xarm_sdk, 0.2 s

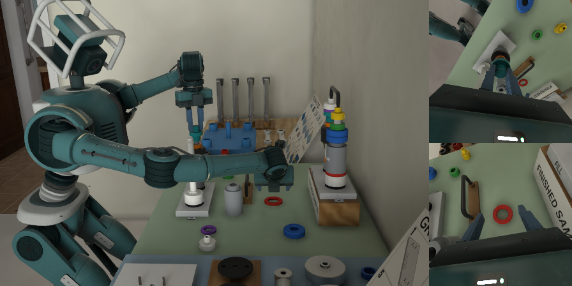R 620 -37 63, 1 74 -67, 100 -2 0, 74. L 376 59 233, 0 0 -100, 90 44 0, 23. Base. Camera 577 -1297 596, -10 95 -29, 99 9 -5
right.set_servo_cartesian([619.6, -37.4, 63.1, 179.9, -48.0, 89.0])
right.set_gripper_position(574)
left.set_servo_cartesian([375.9, 59.0, 232.6, 179.9, 0.1, 116.4])
left.set_gripper_position(175)
base.move(0.0, 0.0, 0.0)

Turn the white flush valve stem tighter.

right.set_servo_cartesian([619.7, -37.6, 63.3, 179.8, -48.0, 89.1])
left.set_servo_cartesian([375.9, 58.9, 232.6, 179.9, 0.1, 116.3])
left.set_gripper_position(252)
base.move(-0.2, 0.1, 0.0)
